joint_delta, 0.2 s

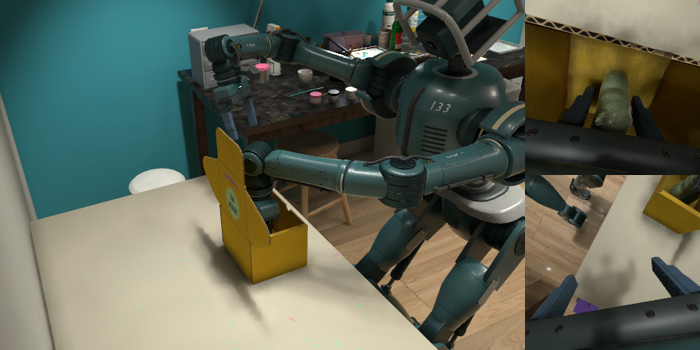R joints 112 52 -95 84 -60 100 -95, 471 -262 200, -12 28 -95, 75 65 10, 110. L joints 91 3 -91 55 -90 91 -127, 558 0 46, 0 2 -100, 0 100 2, 54. Torso joints 255. Base. Camera 980 909 794, -37 -78 -50, -89 45 -3

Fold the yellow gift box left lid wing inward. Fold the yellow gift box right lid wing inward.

R499485503480509493527500 L541500520497521541498500 B500500500
